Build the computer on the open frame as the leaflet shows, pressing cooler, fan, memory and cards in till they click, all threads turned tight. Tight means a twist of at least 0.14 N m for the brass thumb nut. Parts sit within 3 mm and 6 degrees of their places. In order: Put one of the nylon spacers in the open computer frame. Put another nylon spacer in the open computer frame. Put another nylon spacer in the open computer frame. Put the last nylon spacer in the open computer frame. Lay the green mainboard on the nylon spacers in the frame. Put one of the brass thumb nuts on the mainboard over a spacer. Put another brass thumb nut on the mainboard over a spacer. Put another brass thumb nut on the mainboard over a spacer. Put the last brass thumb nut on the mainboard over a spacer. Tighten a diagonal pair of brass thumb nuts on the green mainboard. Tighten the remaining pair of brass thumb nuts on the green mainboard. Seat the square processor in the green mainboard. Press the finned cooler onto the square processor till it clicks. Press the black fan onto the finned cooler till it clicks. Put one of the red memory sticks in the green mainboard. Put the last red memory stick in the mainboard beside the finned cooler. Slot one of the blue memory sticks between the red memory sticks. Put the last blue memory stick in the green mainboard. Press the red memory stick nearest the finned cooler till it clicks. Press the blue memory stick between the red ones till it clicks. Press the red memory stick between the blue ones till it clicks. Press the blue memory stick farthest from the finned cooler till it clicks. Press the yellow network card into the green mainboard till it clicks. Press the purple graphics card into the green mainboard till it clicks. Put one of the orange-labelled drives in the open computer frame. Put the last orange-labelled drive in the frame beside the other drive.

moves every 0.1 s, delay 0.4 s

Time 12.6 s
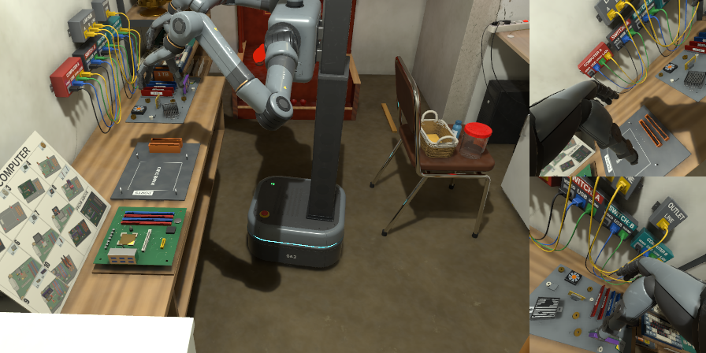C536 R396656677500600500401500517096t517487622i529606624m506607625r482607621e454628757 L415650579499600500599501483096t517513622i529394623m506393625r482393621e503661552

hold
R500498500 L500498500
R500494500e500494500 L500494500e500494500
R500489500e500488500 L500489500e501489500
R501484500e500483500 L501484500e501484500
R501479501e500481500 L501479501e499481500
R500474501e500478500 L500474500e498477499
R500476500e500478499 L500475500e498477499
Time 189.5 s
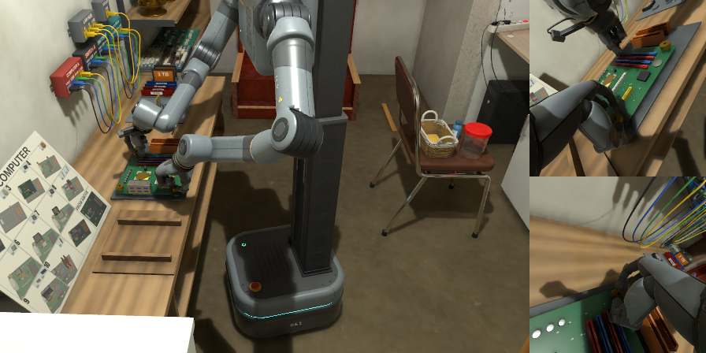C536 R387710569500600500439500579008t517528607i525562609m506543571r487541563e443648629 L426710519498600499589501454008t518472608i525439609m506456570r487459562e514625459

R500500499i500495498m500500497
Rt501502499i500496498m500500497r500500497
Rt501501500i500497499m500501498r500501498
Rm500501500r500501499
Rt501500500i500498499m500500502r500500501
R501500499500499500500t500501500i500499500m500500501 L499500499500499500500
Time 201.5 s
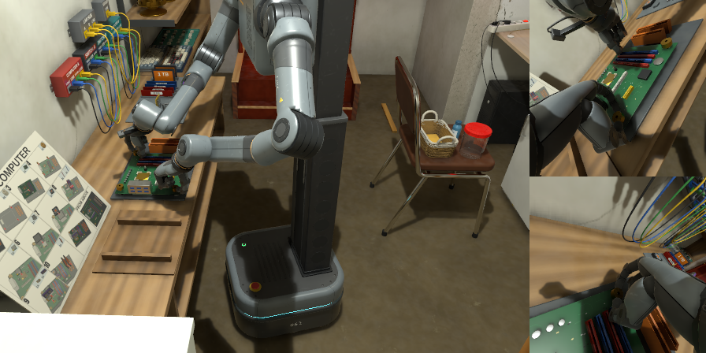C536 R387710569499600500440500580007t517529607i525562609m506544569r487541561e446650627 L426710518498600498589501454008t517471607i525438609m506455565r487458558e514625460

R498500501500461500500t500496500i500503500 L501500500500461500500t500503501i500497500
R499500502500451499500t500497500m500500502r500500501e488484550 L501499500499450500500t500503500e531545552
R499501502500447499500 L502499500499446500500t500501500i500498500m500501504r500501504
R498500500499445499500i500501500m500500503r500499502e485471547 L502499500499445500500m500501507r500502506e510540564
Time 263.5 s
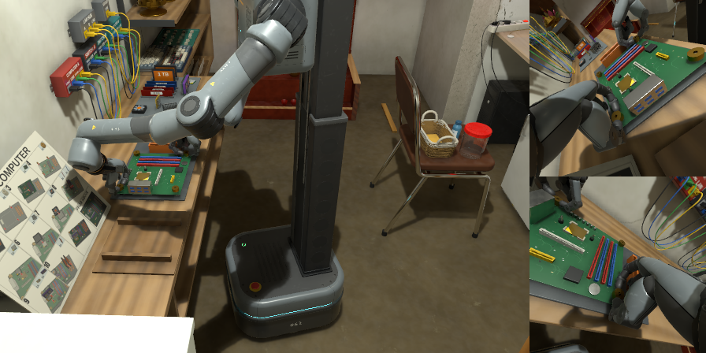C536 R428710568500600500406500534008t517529608i525562609m506545565r487542558e481657647 L383710520498600500485500401005t518468607i525437608m506456564r487459557e459628486

R501500501500498500500t500501500i500499500r500500499 L500499501500499500500t500498499i500501499
R501500501500497500500t500499500i500501500m500500499 L500499500500498500500t500500499i500500501
R500500501500494500500 L500499500500494500500t500501500i500499500
R500500501500488500500t500498500i500502500 L500500500500489500500t500502500i500498500
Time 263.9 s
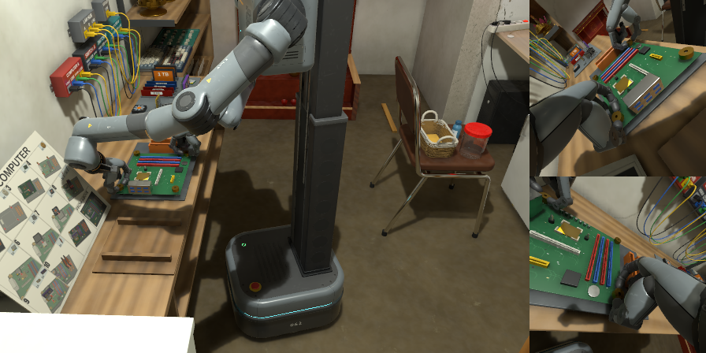C536 R429710568499600500407499538008t517529607i525562608m506544568r487541561e482658644 L383710520499600499481499402006t518469607i525437608m506455563r486457556e456627489

R500500500500475500500t500497500i500502500 L501501499500476500500t500502500i500497499
R499500500500459500500t500499500i500501500m500500503r500500503e473484543 L501501498499459500500t500501500i500499500m500501503r500501502
R499499499500450500500t501505499i500496499m500500507r500499507 L502501498499450500500t500498500i500502500m500501511r501503510
R499499499500449500500t502515495i499488494m500500505r500499504e460470545 L502501499500449501500t501490497i499509497m500501509r500503508e548521483
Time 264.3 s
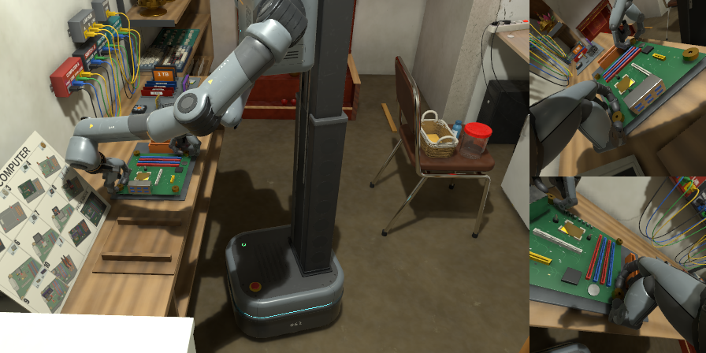C536 R429710568499600501405499531009t517528607i525563608m506544567r487541560e481658645 L383709520499600500487500401008t517471607i526436609m506455563r486457556e457627488

R499499499499453499500t500502500i500500501m500500505r500500504 L501500500501454501500t503481492i499517491m500500503r500501503
R499499499499461499500t501507498i500493497m500500501r500501500 L500500499501461501500t503480491i499517490m500500497r500500497e535524505
R499498499500476500500t503515493i499486492m500500497r500500497 L500499499500476501500t504483492i499516491
R500499500500498500500t503517492i499484490m500500497r500500497 L500499500500497501500t503484493i499515492m500500497r500500497
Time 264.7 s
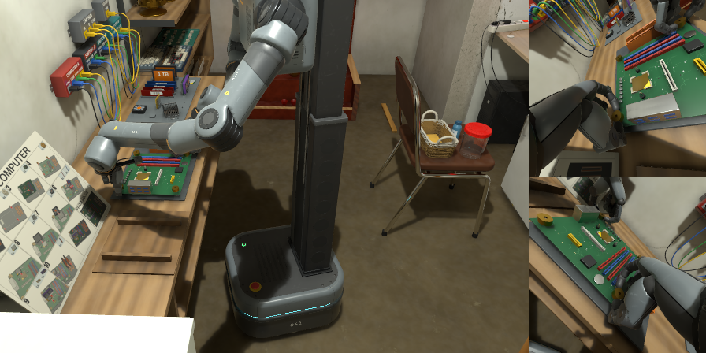C536 R428710568498600501404499473008t517529607i525563608m506543572r487540564e472652660 L384710519500600498545498410008t517471607i526436608m506457570r487459562e470631477

R500499499499519500500t503515493i499485492m500500497r500500497 L499500500500518501500t503486493i499514492m500500497r500500497
R501499500499536500500t503510496i499489495m500500497r500500497e531524479 L499501500499536500500t502489495i499511494m500500497
R501500501500546500500t503506498i500493497m500500497 L498500501499547500500t502492496i499509495m500500497r500499498
R501500501500551499500t503501499i500497499m500500497r500500497 L498500502500551500500t502494497i500507496m500500497
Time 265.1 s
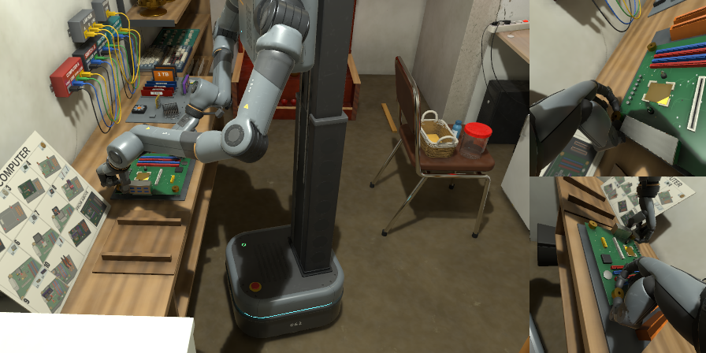C536 R428710568498600501426499432005t517531607i525562608m506544572r487541564e458641671 L384710519500600499579500439004t517468607i525437608m506457569r487460561e485640477

R501500501500551500500t501501499i500498499m500500499r500500499e535526452 L499499502501551500500t501496498i500504498m500500499
R501500500500544500500t500501500i500499500m500500501r500500501 L500498502501544500500t500498500i500501500m500500501r500501501
R501500500501530500500t499501500i500501500m500500502 L500498502500530499500t499500500i500499500m500500502
R501500500501507500500t499500500i500502500 L500499501500507499500t499501500i500498500
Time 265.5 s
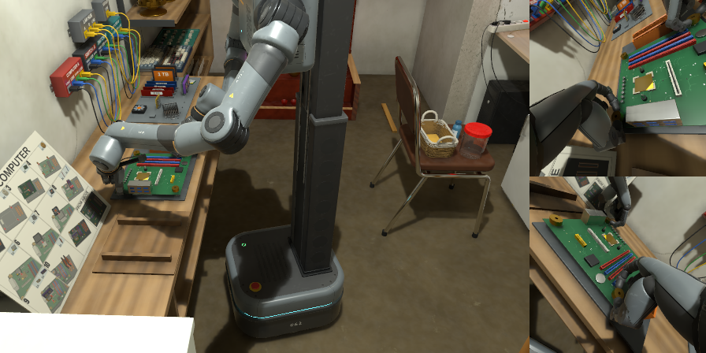C536 R428710568499600500402499480005t516531607i525562609m506544568r487541560e470650663 L384710519499600498537499407005t517468607i525437608m506457566r487459558e474633476

R500500500500485500500t500499500i500503500 L500499501500486500500t499502500i500498500
R499500500500465500500t500498500i500503500e477486538 L501500499499466500500t500502500i500497500
R499500500500453500500t502500500i500499500m500500506r500500506 L501501498499453500500t501500500i500500501m500500509r500500508
R499499500500449500500t502502500e462472547 L502502499500449500500t502493498i500506498m500500507r500500507e546516477
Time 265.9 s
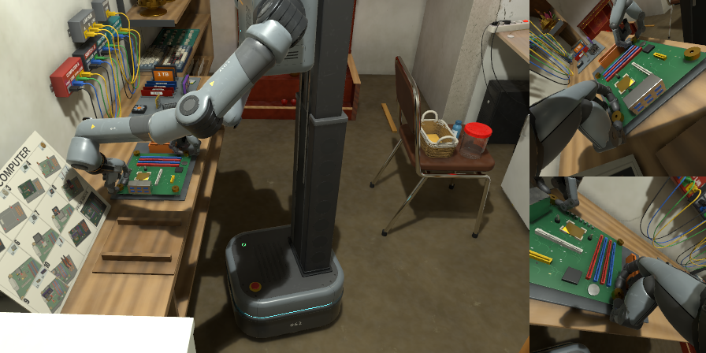C536 R429710568500600500406500533007t515529608i525563609m506544569r487541561e482658646 L383710520499600499485499401007t517470607i526436608m506457566r487460559e458628487

R499499499500450500500t502503500 L502501500501451500500t502485494i499514494m500499503r500499503e546524492
R500499498499457500500t501502499 L501500499501458501500t501497499i500503499m500499502r500500502
R500499498500469500500t501506497i500494497m500500498r500500498 L500499499501469502500t502491496i499509496m500500499r500500499
R500499499500489499500t501511495i499490495m500500497r500500497 L500499499500489501500t504483492i499515491m500500497r500500497
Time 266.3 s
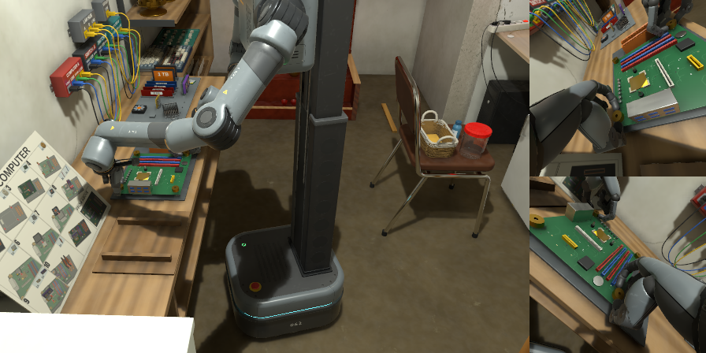C536 R428710568499600501402499480009t516528608i526564609m506543573r487540564e474653658 L383710519499600498538498408009t517471607i526434609m506457571r487460563e469631479

R500500500499511499500m500500497 L499500500500510500500t503485493i499514492r500500497
R500500501499530500500t501505498i500496498m500500497r500500497e526521484 L499500500499529500500t503486494i499514493m500500497r500500497
R500500501500543500500t502502499i500498499m500500497r500500497 L499500501499543500500t503489496i499511495m500500497r500500497e464480501
R500500501500551500500i500499499m500500497 L498500502500551500500t503492497i500509496m500500497
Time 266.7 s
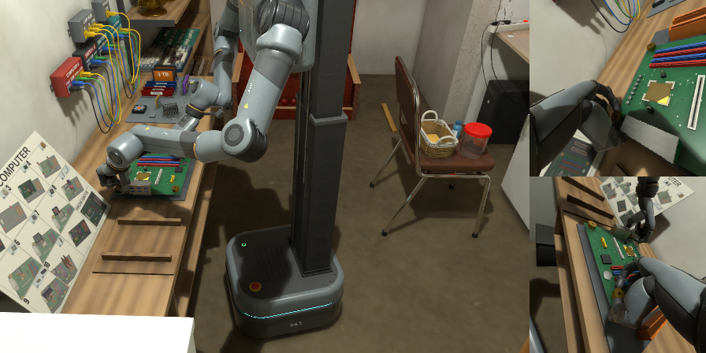C536 R428710568498600501427499432006t518530607i525562608m506544574r487541565e459641671 L384710519499600499580500440005t516468607i525437608m506456573r487460565e485640477

R501500501500553500500t501502499r500500498e538528452 L499499502501553500500t502494497i499507497r500500498
R502500501501546500500t500501500i500499500m500500501r500501500 L499499503501547500500t501497499i500503499m500500501r500500501
R501499501501536500500i500500501r500500501 L500499503500537499500t499500500i500499500m500500502
R501499500501516500500t500499500i500501500 L500498502500517499500t499501500
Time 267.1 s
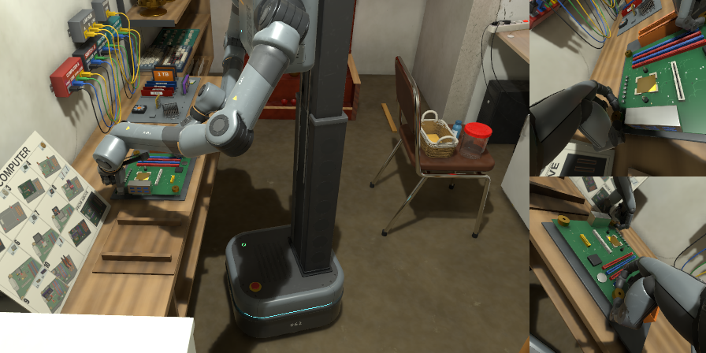C536 R428710568499600500404499474006t517530607i525562608m506544570r487541562e468648665 L384710519499600498544499410005t516468607i525437608m506456568r487460560e476634476

R500500500501494500500t500498500i500502500 L500499501500495500500t499501500i500498500
R499500500500472501500t500497500i500503500e481490530 L501500500500473500500t499502500i500498500
R499500500500456500500t501500500i500499500m500500504r500500505 L501501498500457499500t501500500i500501500m500500506r500500506
R499500500500449500500t502506499i500495499r500500504 L502501498500450500500t502496499i500503499r500500505
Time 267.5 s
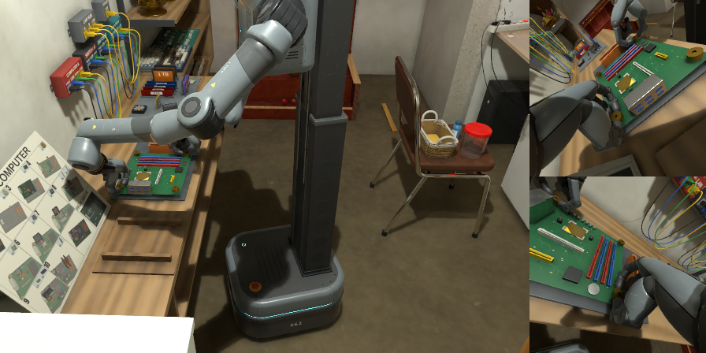C536 R429710568500600500406500533007t516529607i525563609m506544570r487541561e482658647 L383710520498600499486499401007t517469607i526436609m506456569r487460561e459629487

R499500499500449500500t502513496i499488495m500501500r500500501e460470543 L502500499500449500500t502490497i499509497m500500502r500500502e547521485
R499499499500455500500t501503499i500498499m500500501r500500501 L501500500501455501500t503484493i499514493m500500497r500500497
R500499499500463499500t501509496i499491495m500500498r500500499 L500500499501463501500t503483492i499515492
R500499499499480499500t502515493i499486492m500500497r500500497 L499499499500480501500t504485493i499513493m500500497r500500497
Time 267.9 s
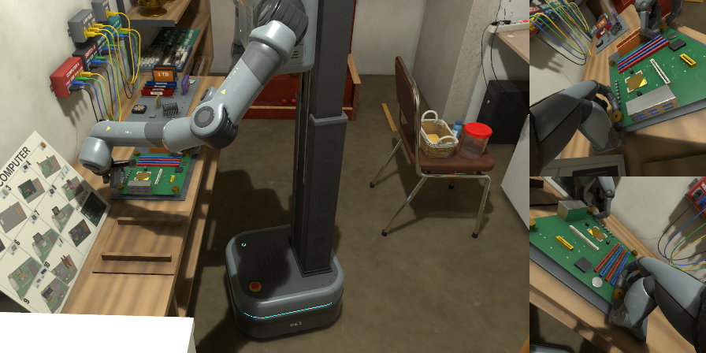C536 R428710568499600501401499487009t517528607i526564609m506543573r487540564e475654656 L383710519499600498531499405008t516471607i526435609m506456572r487460564e467631480

R500499499499501500500t502513494i499488493m500500497r500500497 L499499499500501501500t504487494i499512494m500500497r500500497
R501499500500523500500t502512495i499488494m500500497r500500497e519516488 L499500500500522500500t503489495i499510495m500500497e482487495
R501499500500539499500t501508497i499491496m500500497r500500497 L498500500499539500500t503491496i500508496m500500497r500500497
R501500500500548499500t502506498i500493497m500500497 L498500501499548500500t503495498i500505498m500500497
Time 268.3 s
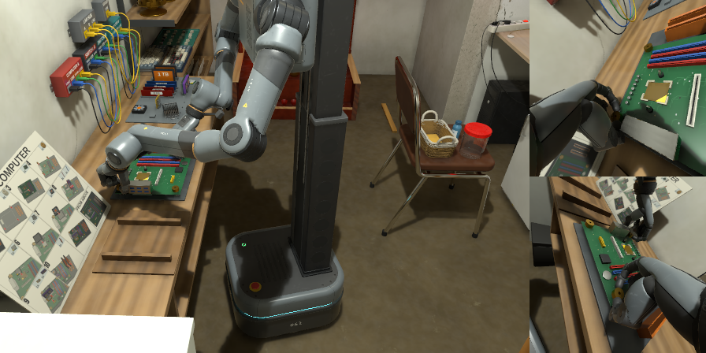C536 R428710568498600501426499433006t517530607i525562608m506544573r487541565e460642670 L384710519500600499579500439004t515468607i525437608m506456571r487460562e484639477

R501500501500553500500t502504498i500494497m500500497r500500497e540530454 L498499502500553500500t502496498i500504498m500500497r500499498
R501500501500551500500t501503499i500497499m500500499r500500499 L499499502501551499500t501497499i500502499m500500499
R501500501501542500500t500501500i500499500m500500501r500500501 L499498502501542499500t499499500i500501500m500500502r500500501
R501500500501526500500t499500500i500501500m500500502r500500502 L500498502501526500500t499500500i500499500
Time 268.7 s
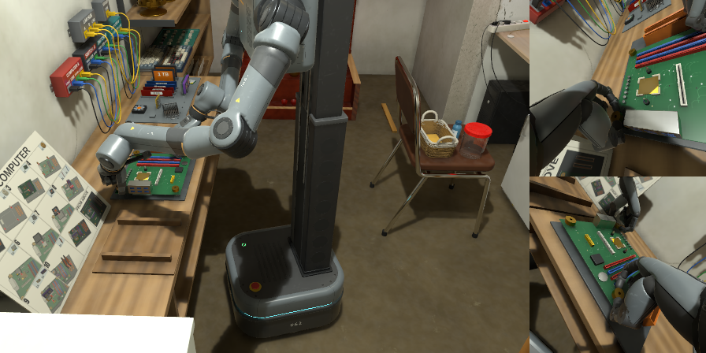C536 R428710568499600500406499465006t516531607i525562609m506544568r487541561e467647666 L384710519499600498551499414005t516468607i525437608m506456567r487460559e478636476

R501500501501504501500t500499500i500502500 L500498502501504500500t499501500i500499500
R500500501500481501500t500498500i500503500e487494521 L500499500500481499500t499502499i500498499
R498500500500462500500t500497500i500503500 L500501499499462499500t499502500i500498500
R498500500500451499500t502501500i500499500m500500507r500500506e465477549 L501501499500451500500t501498500i500502500m500500507r500500508
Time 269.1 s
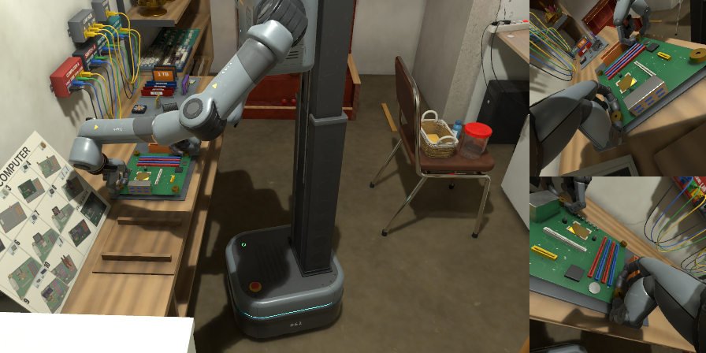C536 R429710568500600500405500530007t516529608i525562609m506544567r487541560e481657648 L383710520498600499488499401007t517469608i526436609m506456567r487459558e460629486

R499499500500449500500t502507498i499493498m500500505r500500505 L502501499500449500500t502491497i499509497m500500505r500500506e547518481
R500499499500451500500t501503500i500497500m500500505r500500505 L502500500501453501500t501499500i500502500m500500506r500500506e545525496
R500498497500460499500t501507497i500495497m500500501r500500501 L501499500501461501500t502495498i500505498m500500501r500500501
R499499499500472499500t502513494i499489493m500500497r500500497 L501499499501472501500t503487494i499511494m500500498r500500498
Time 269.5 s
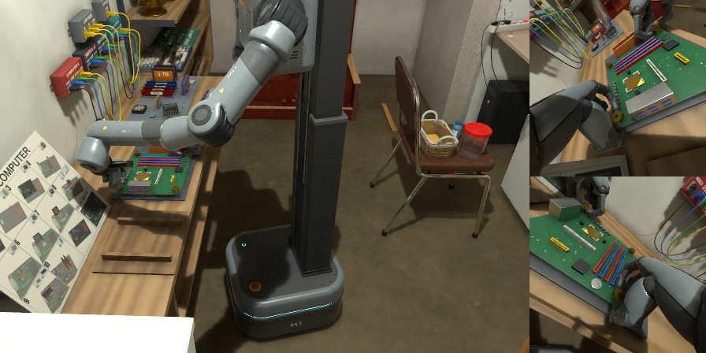C536 R428710568499600501400499495011t516527608i526566609m506544569r487541561e477655654 L383710519499600498524498403010t516471607i526434609m506456568r487459559e466631482

R499499500499494500500t502515493i499488493r500500497 L500500500500492501500t504482491i499516491
R500499500499515500500t502514494i499488494r500500497 L500500501499514500500t503485493i499514492m500500497r500500497
R500499500500534500500t501511496i499491496m500500497r500500497e529524480 L499501501499534500500t502488495i499512494m500500497r500500497
R500500501500547500500t502506498i500495498m500500497 L499501501500547499500t502489496i499511495m500500497r500500497e459479503
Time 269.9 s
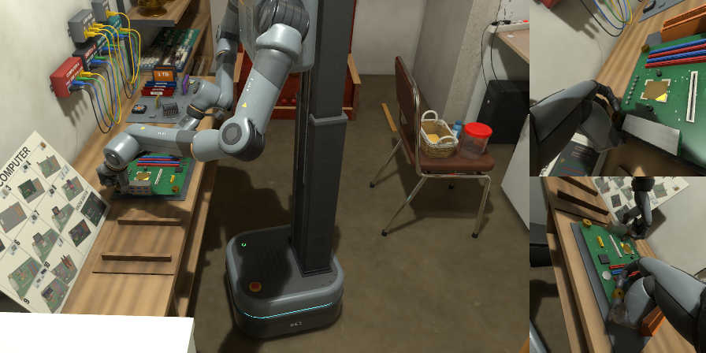C536 R428710568499600501423499436006t517530607i525562608m506544574r487540566e461643670 L384710519500600499577500436006t517469607i525437609m506457574r487460566e483639478

R500500501500554500500t502504498i500496498m500500497r500500497 L499500501500553500500m500500497r500500497
R501500502500553500500t502503498i500497498m500500497r500500497e537526450 L499500502500552500500t502490496i499510495m500500497r500500497
R501500501500545500500t501503498i500498499m500500497 L499499502500544499500t502491497i499509496m500500497
R501500501501533500500t501502499r500501498 L500499502500533499500t502493497i499507497m500500497r500499498
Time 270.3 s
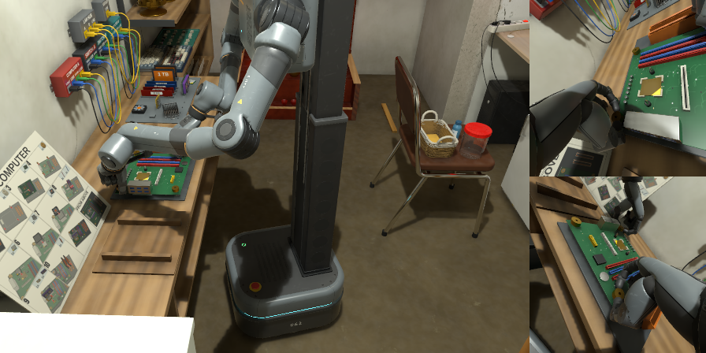C536 R428710568499600500409499460005t516531608i525562608m506544570r487541562e466646667 L384710519499600498556499417006t516469607i525437608m506456570r487460562e480637477

R501500501501518500500t501501500i500499500r500501500 L500499502500518500500
Rm500500502r500501501 Lt502494498i500506497m500499498r500499499
Rr500500502 L501499501t501495498i499505497r500499499
Rt501503499i500498499r500500502 Li500504498r500499499
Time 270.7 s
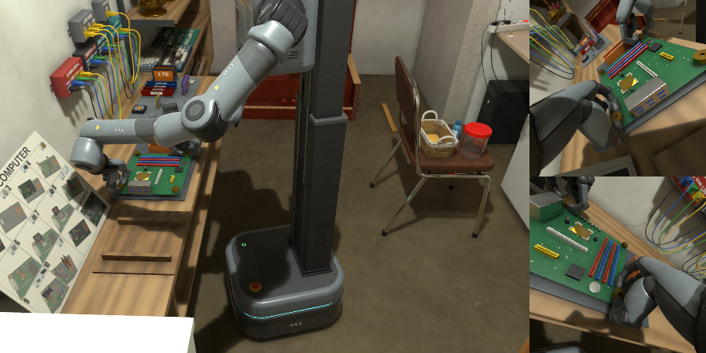C536 R429710568499600500404499528007t517530607i525562608m506544566r487541559e481657649 L383710520498600499490499400006t516469607i525437609m506456566r487460559e461630485

Lt501496498r500499499
L500499501
hold
hold
hold
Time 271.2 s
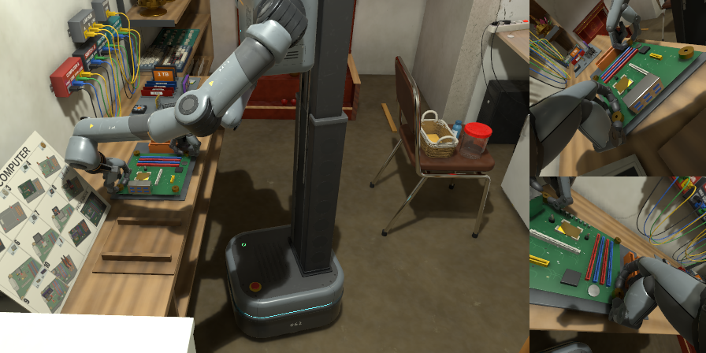C536 R429710568499600501407499537007t517530608i525562608m506544567r487541560e483658643 L384709520498600500481499402007t517470607i525437609m506455563r486458557e457628489

R500500501500499500500t500502500i500499500m500500501 L500500501500499500500t501496499i500503499
R500499501500496500500t500501500 L500500501500497500500t500499500i500501500
R500499501500491500500t500499500i500501500m500500499 L500500500500492500500t500501500i500499500
R500500501499485500500t500498500i500502500m500500499 L500500500500484500500t500501500i500498500
R499500500499470500500t500498500i500502500e480489534 L500501499500469500500t500502500i500498500
R499500500500455500500t500501500i500499500m500500506r500499505 L501501498500455499500t501498499i500502499m500501511r500502510
R499500500500450500500t501505499i500496499m500500507 L502501498500450500500t501493498i499507498m500501510r500502509
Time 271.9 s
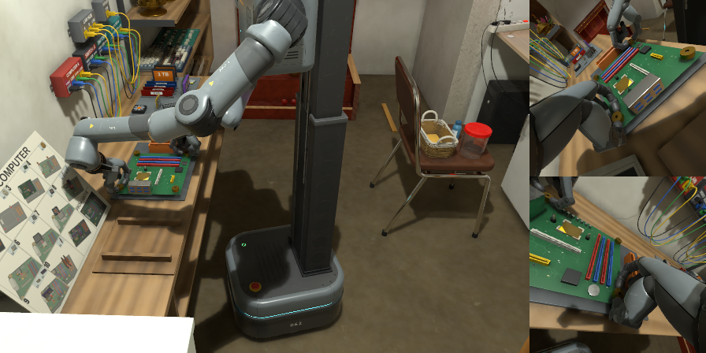C536 R429710568499600501406499535007t517530608i525563609m506544568r487542561e483658644 L383710520498600500483499402008t517470607i525437609m506455563r486457556e457628489

R499499500500451500500t501510496i499491496m500500503r500499502e460471541 L502501498500452500500t502487496i499511495m500500505r500501504
R499499499500457499500t502515493i499487493m500500497r500500497 L501500499500458501500t502484493i499515492m500500497r500500497
R499499499500465499500t501513494m500500497r500500497 L501500500500464501500t503486494i499514493m500500497r500500497
Rt501511495i499489494m500500497r500500497 L501500500501482501500t502488495i499512494m500500497r500500497
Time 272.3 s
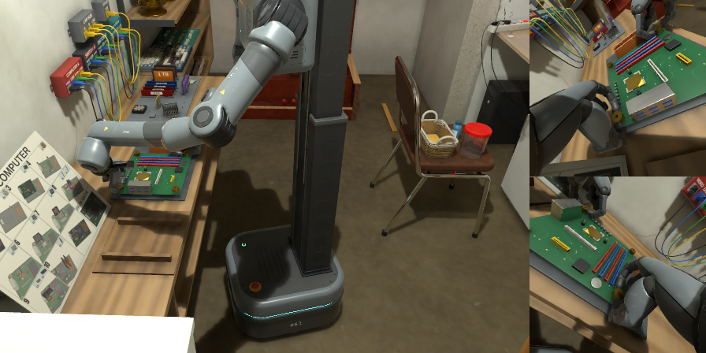C536 R428710568499600501400499493010t517528608i526564609m506544569r487541562e475654657 L383710520499600499525499403010t517472607i526435609m506456566r487458558e469632480

R500499500499504500500t501510496i499490495m500500497r500500497 L500500500500504500500t502489495i499511494m500500497r500500497
R501499500499525500500t501508496i499492496m500500497e522517487 L500501500499525500500t502492496i499509495m500500497
R501499500500540500500t501504498i499496498m500500497r500501497 L499501501499540500500t502495497i500507496m500500497r500499497
R501500501500549500500t502502499i500497499m500500497 L499501501500548500500t502497499i500504498m500500497
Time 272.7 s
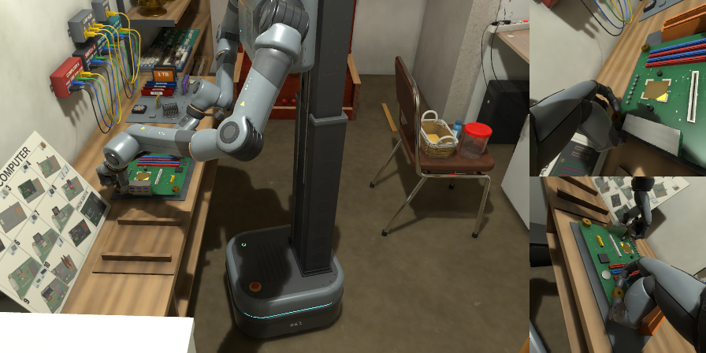C536 R428710568499600501424499435006t517531607i525562608m506544570r487541562e460642671 L384710519500600498577499437005t517469607i525437609m506456569r487459561e484639477

R501500501500553500500t502501499i500498499m500501498e539528453 L500500502500552500500t501498499m500499498
R501500501500549500500t501501500i500499500m500501500 L500499502500549500500t500498500i500502500m500499500
R501500500501540500500t499501500i500499500m500500502r500499501 L500499502500540499500t499500500i500501500m500500502r500501501
R501499500501523500500t499500500i500501500 L500499501500522499500t499500500i500499500
